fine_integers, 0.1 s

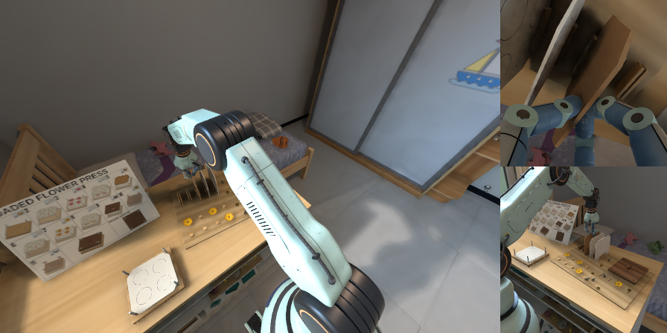R 651 48 154, 13 -2 -99, 14 99 0, 0, tips 0 -9 146, 5 4 146, -6 5 145. Base. Camera 36 161 751, 57 -43 -70, -60 -80 0
65128,4821,15431,2180,30002,-129,0,0,-944,14595,483,430,14565,-553,453,14457,0,0,0

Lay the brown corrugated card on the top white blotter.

65129,4826,16036,2177,30001,-119,2578,0,1437,13037,-2121,-1360,12165,2015,-1141,12182,-22,14,1
